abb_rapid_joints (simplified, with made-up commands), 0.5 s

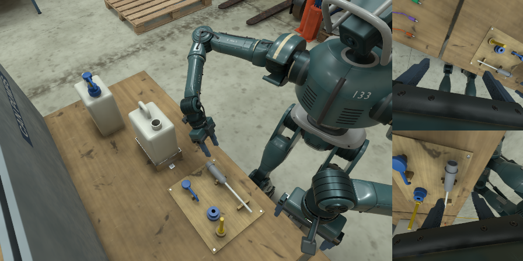R joints 86 82 -105 115 -71 59 -80, 359 -288 874, 0 48 -88, -97 -20 -11, 56. L joints 107 27 -91 81 -76 98 -124, 506 115 1080, 0 0 -100, 0 -100 0, 110. Torso joints 380. Base. Camera 798 79 1718, -43 -44 -78, -67 74 -5
T_ROB_R: MoveAbsJ [85.9,81.8,-104.8,115.0,-71.4,59.5,-80.0], v10, fine, tool0;
T_ROB_R: g_MoveTo 56.4;
T_ROB_L: MoveAbsJ [107.0,26.5,-91.2,81.5,-75.9,98.4,-124.1], v10, fine, tool0;
T_ROB_L: g_MoveTo 110.0;
Set_torso [380.4];
Set_base [0.0,0.0,0.0];

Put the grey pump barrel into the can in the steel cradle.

T_ROB_R: MoveAbsJ [78.2,84.0,-107.8,110.1,-65.9,46.0,-74.7], v150, fine, tool0;
T_ROB_L: MoveAbsJ [107.0,26.5,-91.2,81.5,-75.9,98.5,-124.1], v10, fine, tool0;
